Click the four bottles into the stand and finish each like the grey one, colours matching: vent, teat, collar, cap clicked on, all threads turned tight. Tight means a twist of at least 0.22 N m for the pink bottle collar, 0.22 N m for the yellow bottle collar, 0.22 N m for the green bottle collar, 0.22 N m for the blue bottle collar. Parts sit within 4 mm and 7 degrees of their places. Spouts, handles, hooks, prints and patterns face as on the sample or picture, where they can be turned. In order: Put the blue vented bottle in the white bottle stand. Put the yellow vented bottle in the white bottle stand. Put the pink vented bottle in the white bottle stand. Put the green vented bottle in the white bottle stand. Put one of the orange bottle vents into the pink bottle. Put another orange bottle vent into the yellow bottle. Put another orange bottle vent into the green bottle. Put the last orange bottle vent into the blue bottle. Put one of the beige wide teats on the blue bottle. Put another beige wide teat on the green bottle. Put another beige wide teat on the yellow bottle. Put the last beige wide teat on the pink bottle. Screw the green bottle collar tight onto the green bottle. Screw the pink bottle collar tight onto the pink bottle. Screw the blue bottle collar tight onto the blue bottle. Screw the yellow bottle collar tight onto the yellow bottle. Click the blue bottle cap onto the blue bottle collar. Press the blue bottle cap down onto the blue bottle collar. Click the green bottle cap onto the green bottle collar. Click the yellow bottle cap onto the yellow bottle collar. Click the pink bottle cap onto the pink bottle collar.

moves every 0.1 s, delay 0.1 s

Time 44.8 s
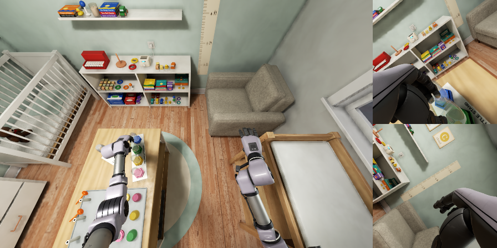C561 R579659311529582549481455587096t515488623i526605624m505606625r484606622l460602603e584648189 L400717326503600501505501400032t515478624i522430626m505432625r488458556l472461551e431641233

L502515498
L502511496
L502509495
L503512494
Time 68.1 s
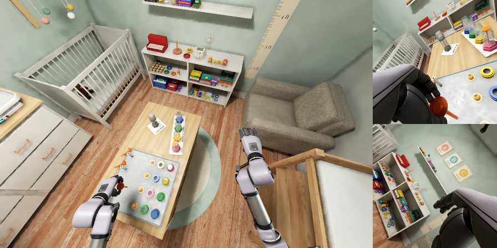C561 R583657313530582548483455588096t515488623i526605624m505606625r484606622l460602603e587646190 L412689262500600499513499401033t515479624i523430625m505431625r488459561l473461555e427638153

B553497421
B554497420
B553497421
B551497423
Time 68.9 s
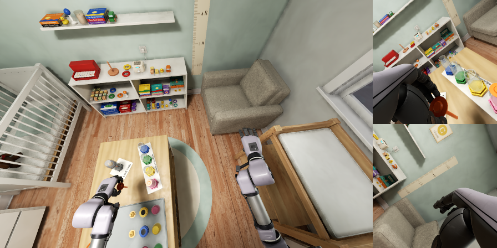C561 R585659313532582547486455588096t515488623i526605624m505606625r484606622l460602603e584648191 L412691268500600499510499400033t515479624i523430625m505431625r488459561l473461555e422640163

B531499453
B525500462
B518500473
B511500484
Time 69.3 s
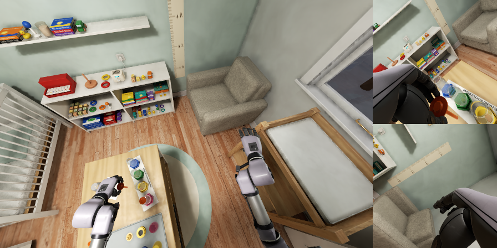C561 R579665313529582549481455587096t515488623i526605624m505606625r484606622l460602603e583654190 L408697259500600499515499401033t515479624i523429625m505431625r488459561l473461555e424646153

hold
hold
hold
hold
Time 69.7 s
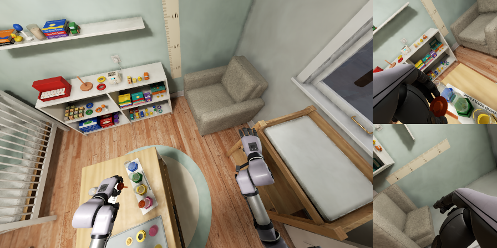C562 R581661311529582549480455587096t515488623i526605624m505606625r484606622l460602603e587650190 L411693254500600499517499401033t515479624i523429625m505431625r488459561l473461555e428642151

hold
L513501497
L527503494
L533506493500501500500
L527507494501502500500
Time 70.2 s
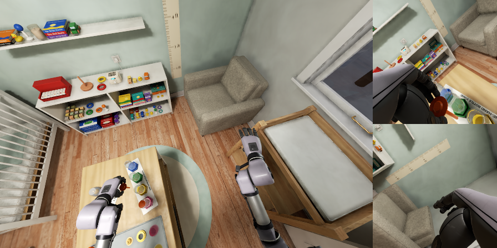C562 R581661312529582549480455587096t515488623i526605624m505606625r484606622l460602603e587650190 L417694253500600499517499401033t515479624i523429625m505431625r488459561l473461555e437644150

L515505497
hold
L500500500
hold
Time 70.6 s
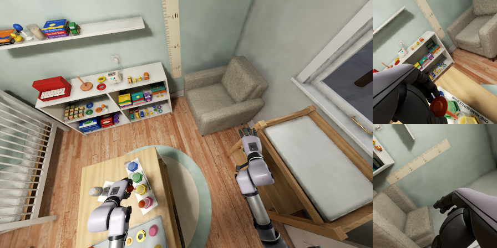C562 R581661312529582549480455587096t515488623i526605624m505606625r484606622l460602603e587650190 L424696252500600500515500401033t515479624i523429625m505431625r488459561l473461555e450646150

hold
hold
L500514500
L500528499
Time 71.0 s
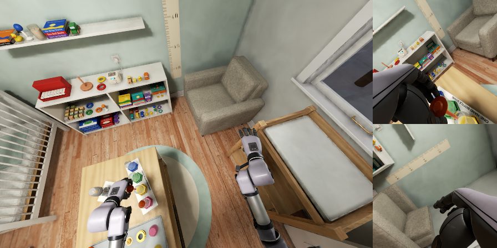C562 R581661312529582549480455587096t515488623i526605624m505606625r484606622l460602603e587650190 L424696252500600500515500401033t515479624i523429625m505431625r488459561l473461555e450646150

L501536499
L500536499
L500534500500500501500
L500529500
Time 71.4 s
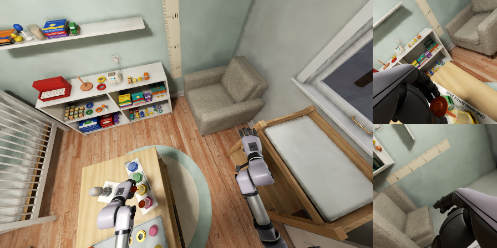C562 R581661312529582549480455587096t515488623i526605624m505606625r484606622l460602603e587650190 L424713251500600500515500401033t515479624i523429625m505431625r488459561l473461555e453648153

L500521500
L500515500
L500508500
hold
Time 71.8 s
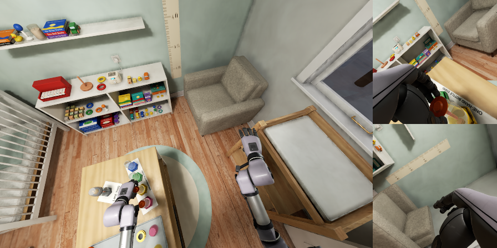C562 R581661312529582549480455587096t515488623i526605624m505606625r484606622l460602603e587650190 L424719252499600500515500401033t515479624i523430625m505431625r488459561l473461555e454649155

hold
Lt500497500i500502500
Lt500499500i500501500m500501500
L500501500t500501500i500499500m500499500
hold
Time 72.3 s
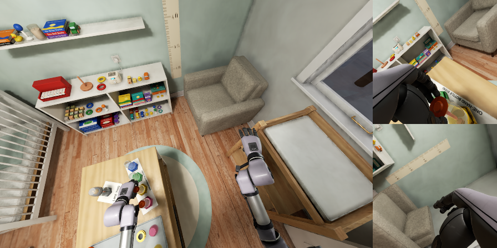C562 R581661312529582549480455587096t515488623i526605624m505606625r484606622l460602603e587650190 L424720251499600500515500401034t515480624i523429625m505431625r488459561l473461555e454649155

Lt500501500i500499500m500499500
Li500498500m500498500
Lt500503500i500497500m500496500
Lt500506500i501493500m500490500r500500502l500500501
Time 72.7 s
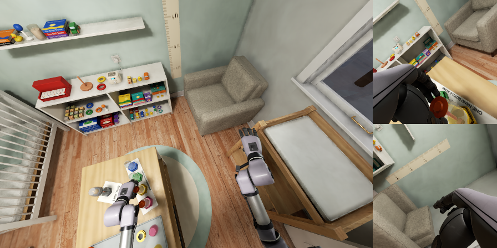C562 R581661312529582549480455587096t515488623i526605624m505606625r484606622l460602603e587650190 L424720251499600500515500401037t515481624i523427625m505430625r488459561l473461555e454649155

Lt500505500m500491500r500501503l500501503
L500500500r500501504l500501504
Lm500499500r500501503
hold
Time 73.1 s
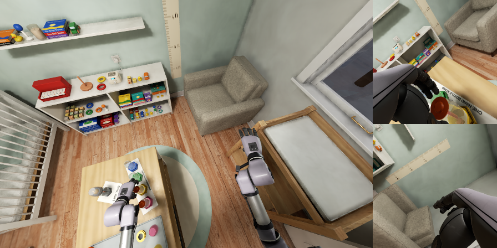C562 R581661312529582549480455587096t515488623i526605624m505606625r484606622l460602603e587650190 L424720251500600500515500401050t515486624i523421625m505420625r489460564l473462558e454649155

Lr500500501l500500501
hold
Lt500499500
hold
L500499499500499500500
L497494496500497500500
L494489492500494500500
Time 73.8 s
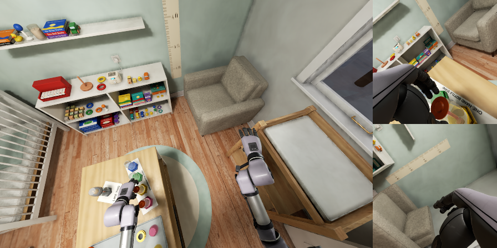C562 R581661312529582549480455587096t515488623i526605624m505606625r484606622l460602603e587650190 L424719251500600500517500401049t515486624i523421625m505421625r489460566l473462559e454648154

L488487486500489500500
L484488480500485500500
L484489480500485500500
L488491486500488500500
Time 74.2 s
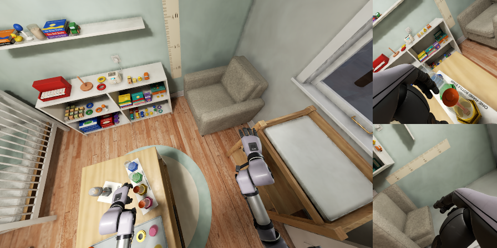C562 R581661311528582549480455587096t515488623i526605624m505606625r484606622l460602603e587650190 L418714243500600500535500406049t515486624i523421625m505421625r489460566l473462559e451644146

L493495493500493500500
hold
hold
hold
Lt500501500i500498500
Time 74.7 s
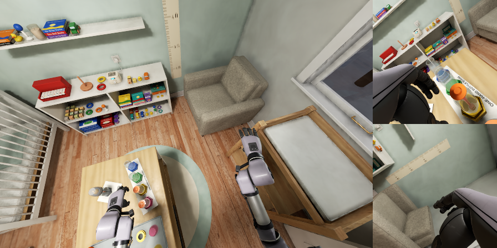C562 R581661312529582549480455587096t515488623i526605624m505606625r484606622l460602603e587650190 L417712242500600500541500409049t515486624i523421625m505421625r489460566l473462559e450643145

Lt500506501i501492502m500510497
Lt500516501i502483501m500528479
Lt500522499i502479499m500534460
Lt500520498i501483498m500522461
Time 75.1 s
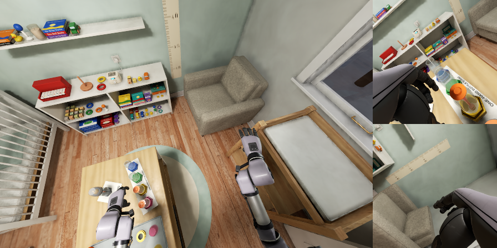C562 R581661312529582549480455587096t515488623i526605624m505606625r484606622l460602603e587650190 L417712242500600500541500409056t515496626i525408627m505442612r489460566l473462559e450643145

Lm500508474
Lm500501488
Lm500501493
Lm500500496
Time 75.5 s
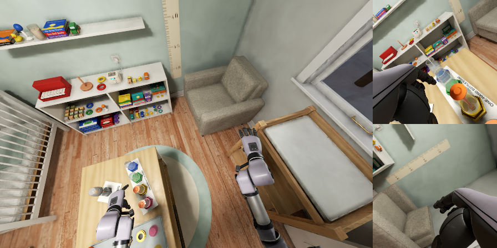C562 R581661312529582549480455587096t515488623i526605624m505606625r484606622l460602603e587650190 L417712242500600500541500409071t515512623i526395625m505456576r489460566l473462559e450643145

hold
hold
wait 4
L492503489500498501500t500492501i499506501
L482506478499495502500t500489501i499509501
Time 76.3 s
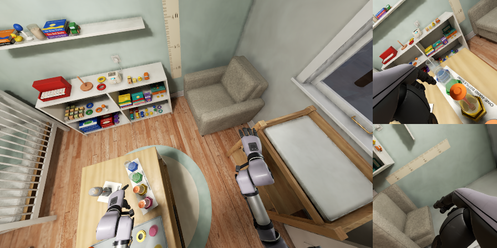C562 R581661312529582549480455587096t515488623i526605624m505606625r484606622l460602603e587650190 L416712241500600500541500409071t515512623i526395625m505456574r489460566l473462559e450643145

L474509468498490504500t500487501i499511501
L470510465498485505500t500488500i499510500
L470511463498483506500t500489500i499511500
L468512462498482507500t500489500i499511500
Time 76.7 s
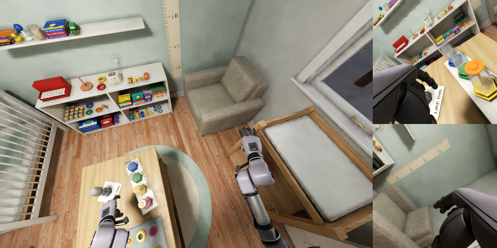C562 R581661312529582549480455587096t515488623i526605624m505606625r484606622l460602603e587650190 L405716227494600497555500417048t515496624i524409626m505456574r489460566l473462559e443637138

L468513462497482507500t500493500i499510500
L469512464497482506500t500495500i500504500
L469512463496482505500t500501500
L469513464496482505500t500497500i500504499m500500498r500500499l500500499
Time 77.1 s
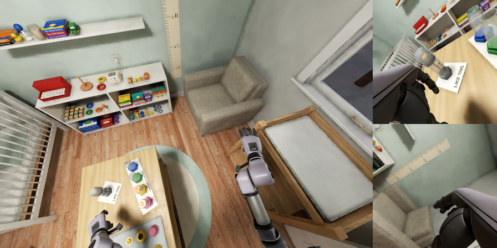C562 R581661312528582549480455587096t515488623i526605624m505606625r484606622l460602603e588650190 L392721211487599490575503434034t515487624i524420626m505456574r489460566l473462559e436632133

L469514464495482505500t500501500i500502500m500501500r500500501l500501500
L469515464495482505500i500501500m500500501
L469517463494482505500t500496500i500504500m500500499r500500499l500500499
L470518465494483504500t500498500i500501500m500499500r500500499l500499500
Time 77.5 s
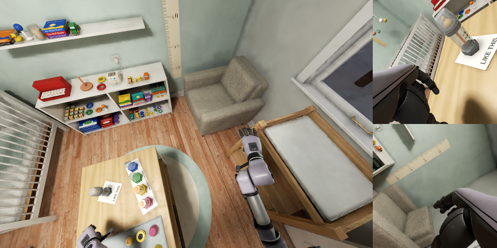C562 R581661311529582549480455587096t515488623i526605624m505606625r484606622l460602603e587650190 L377729192485596478591505459033t515487624i523422626m505457574r489460566l473463559e430631135

L471521465494482504500i500499500r500501500
L474523467494483504500m500500501r500500501l500500501
L481524474495485503500
L487522481496489502500
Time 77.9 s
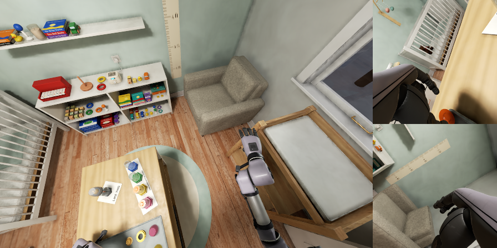C562 R581661312529582549480455587096t515488623i526605624m505606625r484606622l460602603e587650190 L367737179486594467597507479031t515485624i523422626m505456574r489460566l473462559e428634139

L494513491497494501500
L499505497499498500500
hold
hold
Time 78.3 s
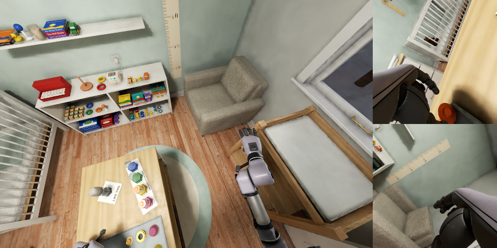C562 R581661312529582549480455587096t515488623i526605624m505606625r484606622l460602603e587650190 L365741175488593464599507487031t515485624i523421626m505456574r489460566l473462560e429639145

hold
hold
L500501497503502499500
L500503495505503498500
L499507493506504498500
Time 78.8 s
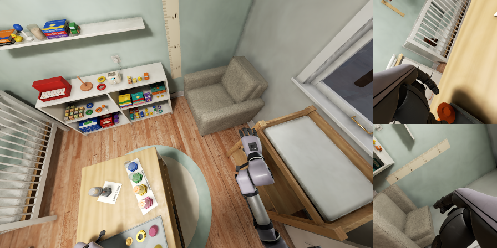C562 R581661311529582549480455587096t515488623i526605624m505606625r484606622l460602603e587650190 L365742174489594467599507485031t515485624i523421626m505456574r489460566l473462560e428637143

L499511495505504499500
L499514494503502499500
L499514496
L499508498
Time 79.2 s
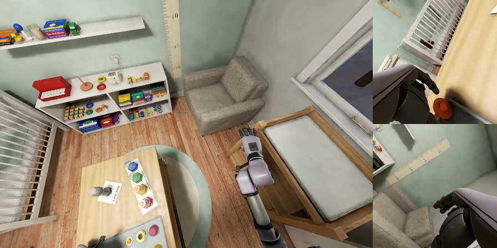C562 R581661312529582549480455587096t515488623i526605624m505606625r484606622l460602603e587650190 L364747172489596473598506482031t515485624i523421626m505456574r489460566l473462560e428639145

L500502499
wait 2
Lt500498500i500502500
Lt500495500i500505500
hold
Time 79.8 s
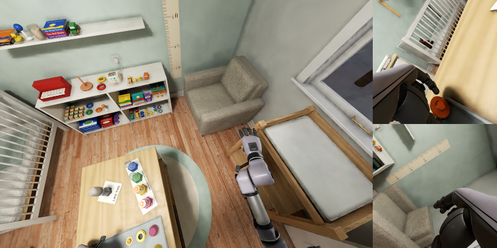C562 R581661312529582549480455587096t515488623i526605624m505606625r484606622l460602603e587650190 L364748172489596473598506482030t515485624i523422626m505456574r489460566l473462560e428639146

L500501501501501500500t500496500i500505500
Lt500496500i500505500
L500500500i500505500
Lt500501500i500505500
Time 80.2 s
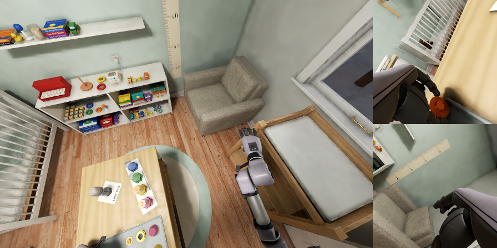C562 R581661312529582549480455587096t515488623i526605624m505606625r484606622l460602603e587650190 L364748172489596473598506481023t515480624i523428626m505456574r489460566l473462560e428639146

Lt501497499i500503499r500500499
Lm500500498r500500498l500500498
Lt501494499i500502499m500500497r500500497
Lt500495500i500503500m500500497l500500497
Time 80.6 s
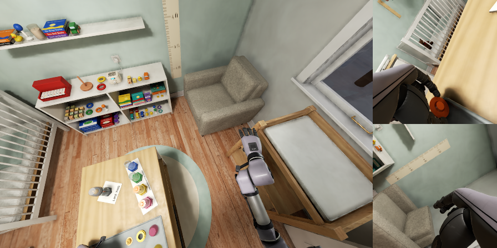C562 R581661312529582549480455587096t515488623i526605624m505606625r484606622l460602603e587650190 L364748172489596473598506481022t515480624i523429625m505456572r489460564l473462558e428639146

Lt500496500i500504500m500500497r500499498
Lr500499498l500499498
hold
L500498501
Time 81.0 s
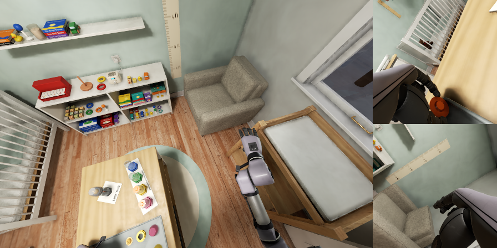C562 R581661312529582549480455587096t515488623i526605624m505606625r484606622l460602603e587650190 L364748172489596473598506481021t515479624i523429626m505456570r489459562l473462556e428639146

L502487505
L505475510
L511468521501500500500
L517467532503502499500
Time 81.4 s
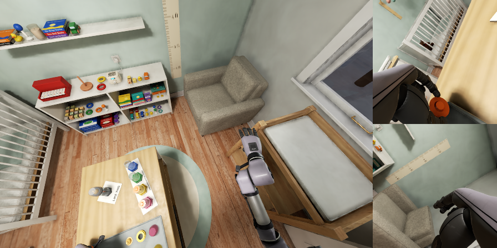C562 R581661311529582549480455587096t515488623i526605624m505606625r484606622l460602603e587650190 L366739177489596474598507481021t515479624i523430626m505456570r489459561l473461555e428634140

L519471536507506497500
L518474535512509495500
L516478534514510493500
L517479534515510492500
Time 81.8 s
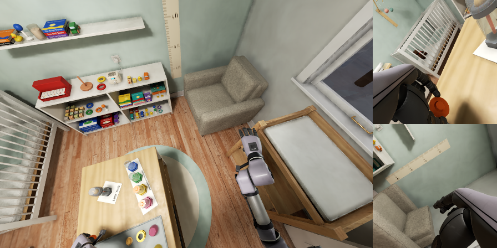C562 R581661312529582549480455587096t515488623i526605624m505606625r484606622l460602603e587650190 L373729191491599487596505473021t515479624i523430626m505456570r489459561l473461555e426630135

L517479536515511492500
L517481535514511491500
L517481536514510491500
L517482535514510490500
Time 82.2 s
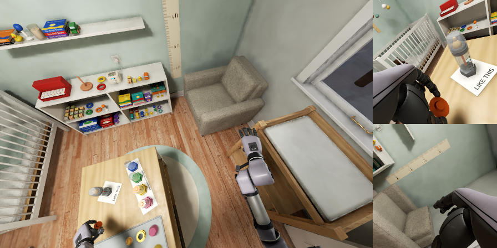C562 R581661312529582549480455587096t515488623i526605624m505606625r484606622l460602603e587650190 L381720207503600508591501458021t515479624i523430626m505456570r489459561l473461555e421623131

L517482536513511489500
L516482537513511489500
L516483537512510489500
L517484537512510488500
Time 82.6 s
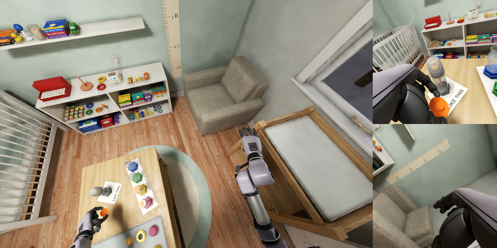C562 R581661312529582549480455587096t515488623i526605624m505606625r484606622l460602603e587650190 L388713223520595526583497445021t515479624i523430626m505456570r489459561l473461555e416620132

L517485538511510488500
L517485538511511488500
L517485539510511488500
L516486538509510487500
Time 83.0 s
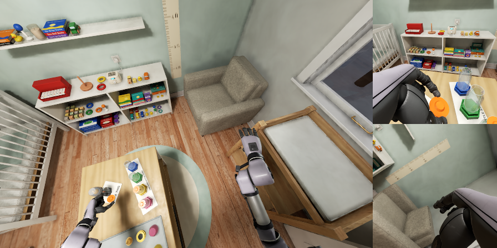C562 R581661312529582549480455587096t515488623i526605624m505606625r484606622l460602603e587650190 L396706240541584536573494432021t515479624i523430626m505456570r489459561l473461555e413623137

L517487538508510486500
L517488539508511486500
L517489539507511486500
L517491538506510486500
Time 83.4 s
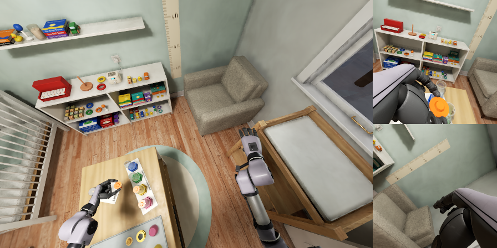C562 R581661312529582549480455587096t515488623i526605624m505606625r484606622l460602603e587650190 L404700257562569538560490420021t515479624i523430626m505456570r489459561l473461555e406626147

L515495532505509488500
L511499525504507490500
L506501513502504494500
hold
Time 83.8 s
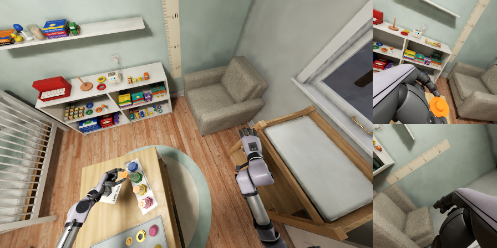C562 R581661312529582549480455587096t515488623i526605624m505606625r484606622l460602603e587650190 L410697270576555535549488413021t515479624i523430626m505456570r489459561l473461555e403632159

hold
hold
hold
L500500500
L500507500
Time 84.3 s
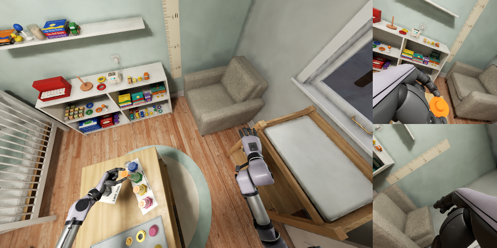C562 R581661312529582549480455587096t515488623i526605624m505606625r484606622l460602603e587650190 L410697270577554535548488413021t515479624i523430626m505456570r489459561l473461555e404633161

L501520500501500501500
L501531500
L501537500501500500500
L499536500
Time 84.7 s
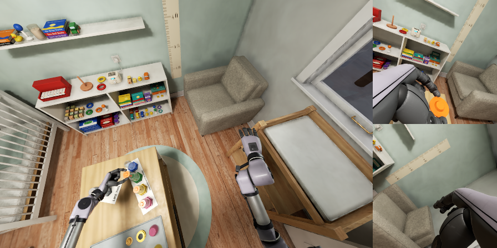C562 R581661312529582549480455587096t515488623i526605624m505606625r484606622l460602603e587650190 L410707270576554535548489413021t515479624i523430626m505456570r489459561l473461555e409639166

L500530500
L500524500
L500518500
L499512500
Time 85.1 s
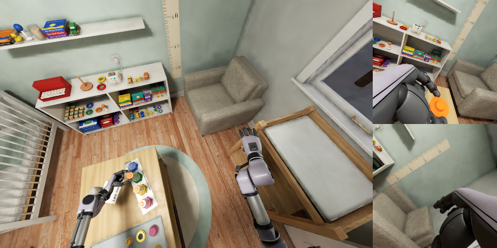C562 R581661312529582549480455587096t515488623i526605624m505606625r484606622l460602603e587650190 L411718270576554535548489413021t515479624i523430626m505456570r489459561l473461555e413643171

hold
hold
hold
hold
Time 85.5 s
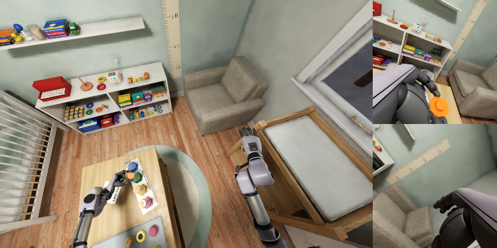C562 R581661312529582549480455587096t515488623i526605624m505606625r484606622l460602603e587650190 L410721270576554535548489413021t515479624i523430626m505456570r489459561l473461555e414644174

Lt501498500i500503499
Lt500499500i500501500
L500501500t500501500i500499500
hold
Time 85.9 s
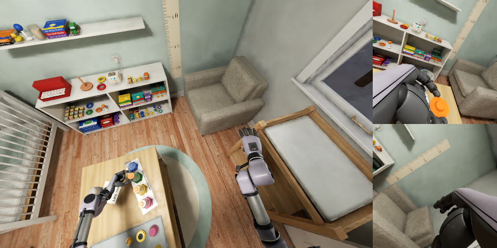C562 R581661312529582549480455587096t515488623i526605624m505606625r484606622l460602603e587650190 L410721270576554535548489413022t515480624i523429626m505456570r489459561l473461555e414644174

Lt500501500i500499500
Lt500501500i500499500
Lt500503500i500497500
Lt500503500i500497500
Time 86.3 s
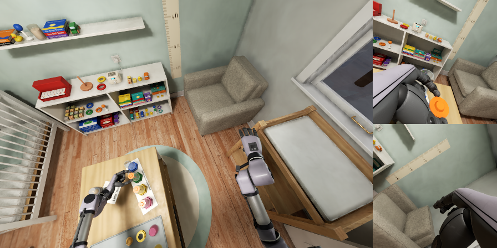C562 R581661312529582549480455587096t515488623i526605624m505606625r484606622l460602603e587650190 L410721270576554535548489413024t515481624i523428626m505456570r489459561l473461555e414644174

Lt500502500i500497500m500500502r500500502l500500502
Lm500500503r500501503l500501503
Lt500499500m500500504r500501503
Lr500501503l500501502
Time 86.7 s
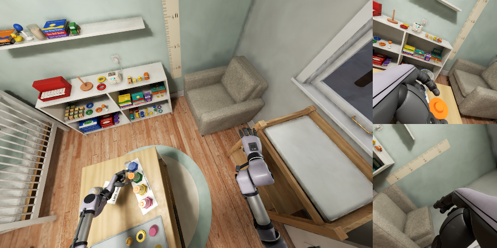C562 R581661312529582549480455587096t515488623i526605624m505606625r484606622l460602603e587650190 L410721270576554535548489413028t515483624i523424626m505456572r489460564l473462558e414644174

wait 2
L500499499
L499494495500498500500
L497489489500494500500
L494487480500489500500
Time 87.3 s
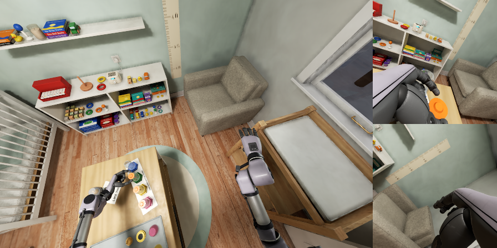C562 R581661312529582549480455587096t515488623i526605624m505606625r484606622l460602603e587650190 L410720269576554536549489413027t515482624i523424626m505456574r489460566l473463559e413644172

L493488474500485500500
L494489475500485500500
L496491482501488500500
L497495491501493500500
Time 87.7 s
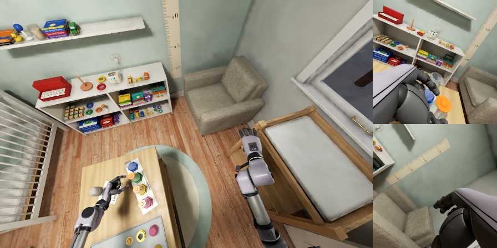C562 R581661311528582549480455587096t515488623i526605624m505606625r484606622l460602603e588650190 L407715260567555549564489424027t515482624i523424626m505456574r489460566l473463559e411637157

L499498497
hold
hold
B500500501
